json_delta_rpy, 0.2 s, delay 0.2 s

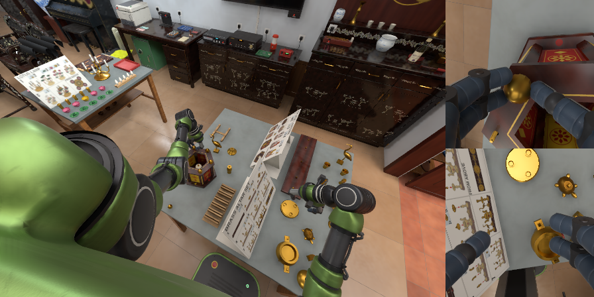R 464 -127 1146, 17 -2 -99, -9 -100 0, 53, tips 0 -36 145, 12 35 146, -12 34 146. L 590 492 985, -1 22 -98, 6 -97 -22, 16, tips 0 17 145, 12 -15 146, -12 -17 146. Base. Head 28 53. Camera 101 36 1820, 53 28 -80, 47 -88 0

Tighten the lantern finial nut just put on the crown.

{"left": {"position": {"x": -0.6, "y": 0.1, "z": -0.4}, "rotation": {"roll": 0.1, "pitch": 0.2, "yaw": -24.2}, "grip": 0.01}}
